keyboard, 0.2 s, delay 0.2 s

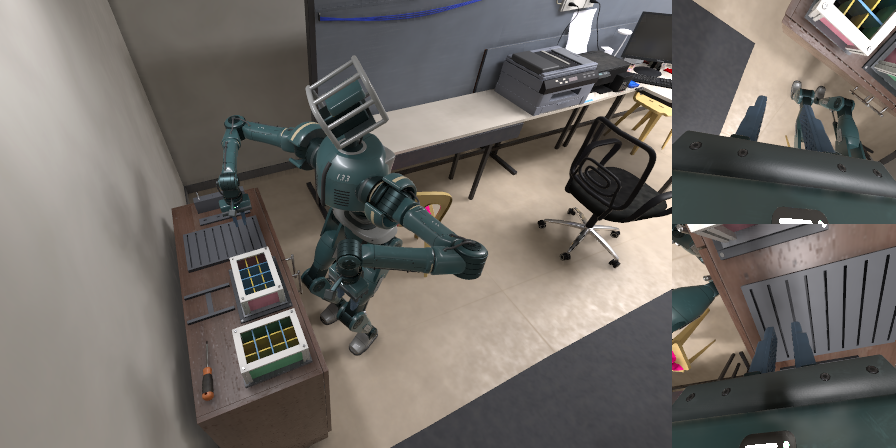R -387 1026 994, 0 100 0, -93 0 -38, 20. L 28 897 558, 0 100 0, -67 0 75, 44. Base. Camera 1975, 0 72 69, 100 1 0

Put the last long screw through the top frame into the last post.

R> a34 w31
